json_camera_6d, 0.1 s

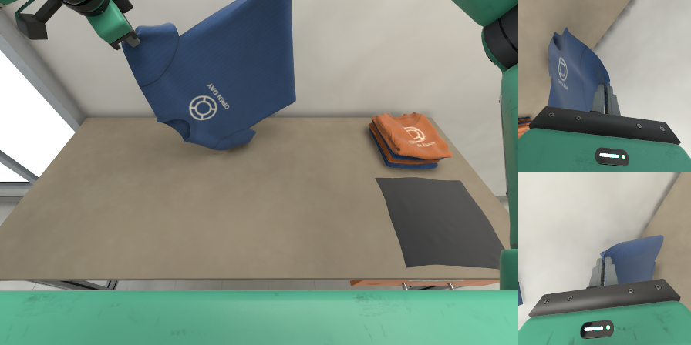R 60 -451 469, -8 -12 99, 52 84 15, 4. L -269 -284 436, -8 -11 99, -53 -84 -14, 4. Base. Head 0 52. Camera 1407, 0 -61 -79
{"right": {"position": [0.060, -0.451, 0.469], "rotation": [0.849, -0.528, 0.007, 0.522, 0.840, 0.147], "gripper": 0.004}, "left": {"position": [-0.269, -0.284, 0.436], "rotation": [-0.846, 0.533, -0.007, -0.527, -0.839, -0.137], "gripper": 0.004}, "base": [0.000, 0.000, 0.000], "head": [-0.001, 0.907]}

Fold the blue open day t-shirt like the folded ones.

{"right": {"position": [0.074, -0.421, 0.469], "rotation": [0.849, -0.528, 0.015, 0.521, 0.842, 0.136], "gripper": 0.006}, "left": {"position": [-0.256, -0.257, 0.438], "rotation": [-0.850, 0.527, -0.006, -0.522, -0.843, -0.128], "gripper": 0.006}, "base": [0.000, 0.000, 0.000], "head": [-0.001, 0.907]}
